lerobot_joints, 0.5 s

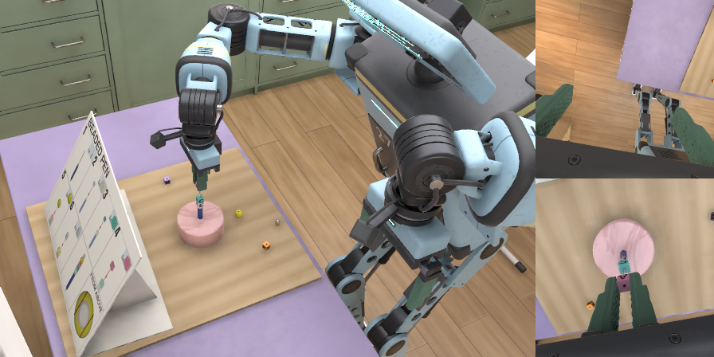R joints 118 35 -90 96 -87 92 -119, 522 -160 171, 1 1 -100, 0 -100 -1, 13. L joints 5 139 39 86 135 -101 25, 441 351 457, 0 0 -100, 0 -100 0, 110. Torso joints 431. Base. Camera 839 694 1109, -35 -61 -71, -90 44 6
{"right_j1.pos": 118.1, "right_j2.pos": 34.6, "right_j3.pos": -89.8, "right_j4.pos": 95.9, "right_j5.pos": -86.7, "right_j6.pos": 91.5, "right_j7.pos": -118.7, "right_grip.pos": 12, "left_j1.pos": 5.2, "left_j2.pos": 138.5, "left_j3.pos": 38.7, "left_j4.pos": 85.6, "left_j5.pos": 135.3, "left_j6.pos": -101.2, "left_j7.pos": 25.2, "left_grip.pos": 100, "t1.pos": 431.4, "forward.pos": 0.0, "left.pos": 0.0, "turn_left.pos": 0.0}

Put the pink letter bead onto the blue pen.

{"right_j1.pos": 117.4, "right_j2.pos": 34.4, "right_j3.pos": -90.2, "right_j4.pos": 95.9, "right_j5.pos": -87.4, "right_j6.pos": 90.9, "right_j7.pos": -118.7, "right_grip.pos": 0, "left_j1.pos": 5.2, "left_j2.pos": 138.5, "left_j3.pos": 38.7, "left_j4.pos": 85.6, "left_j5.pos": 135.3, "left_j6.pos": -101.2, "left_j7.pos": 25.2, "left_grip.pos": 100, "t1.pos": 431.4, "forward.pos": -0.1, "left.pos": -0.1, "turn_left.pos": 0.0}
